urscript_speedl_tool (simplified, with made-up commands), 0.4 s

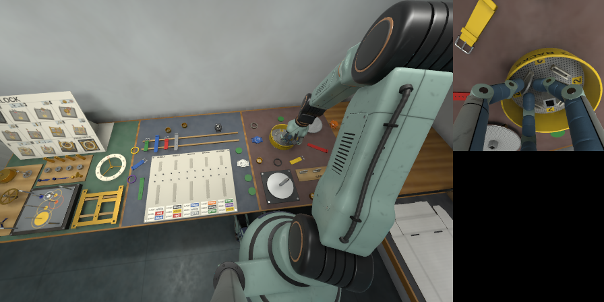R 326 674 411, 0 100 1, -59 0 80, 15, tips 0 -16 146, 13 8 146, -13 8 146. Base. Head -6 63. Camera 1510, 0 89 46, 100 0 0

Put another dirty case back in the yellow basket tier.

speedl(in_tool([-0.002, -0.008, -0.059, 0.00, 0.00, 0.01]), a=5)
rq_move(217)
set_thumb([0.000, -0.007, 0.003])
set_index([0.005, 0.005, 0.001])
set_middle([-0.008, 0.005, 0.002])
set_base([0.000, 0.000, 0.000])
set_head([0.00, 0.00])
